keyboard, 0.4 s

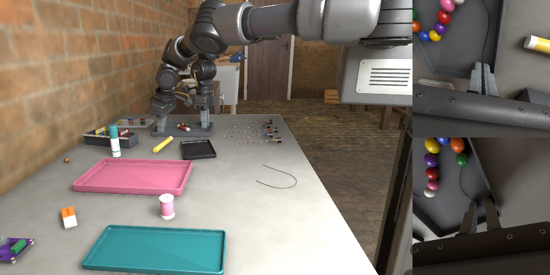R -12 315 1074, 0 100 0, 31 0 95, 16. L -176 309 1004, -21 96 21, -34 13 -93, 3. Base. Camera 331, -1 33 95, 100 2 0

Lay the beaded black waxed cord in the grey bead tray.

L> z13
